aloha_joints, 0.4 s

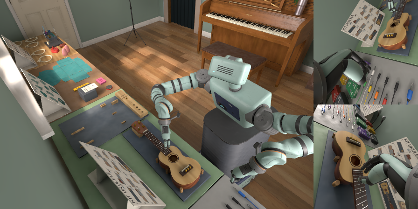R joints 89 46 -47 103 98 -88 42, 572 -12 121, 1 1 -100, 56 83 1, 18, tips 12 24 105, 21 54 105, 6 55 105. L joints 61 131 -36 124 135 -50 17, 472 355 202, 0 0 -100, -94 35 0, 0, tips 18 -37 68, 15 -41 105, 5 -37 62. Torso joints 91. Base. Camera 920 565 1003, -35 -66 -66, -85 52 -7
[1.062, 2.286, -0.624, 2.162, 2.360, -0.880, 0.290, 0.00, 0.018, -0.037, 0.068, 0.015, -0.041, 0.105, 0.005, -0.037, 0.062, 1.556, 0.799, -0.812, 1.804, 1.716, -1.535, 0.731, 0.22, 0.012, 0.024, 0.105, 0.021, 0.054, 0.105, 0.006, 0.055, 0.105, 0.091, 0.000, 0.000, 0.000]

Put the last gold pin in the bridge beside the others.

[1.061, 2.286, -0.623, 2.161, 2.359, -0.881, 0.291, 0.00, 0.019, -0.037, 0.068, 0.014, -0.041, 0.105, 0.005, -0.037, 0.062, 1.417, 1.077, -0.710, 1.930, 1.815, -1.500, 0.671, 0.23, 0.012, 0.023, 0.105, 0.021, 0.054, 0.105, 0.006, 0.055, 0.105, 0.091, 0.000, 0.000, -0.001]
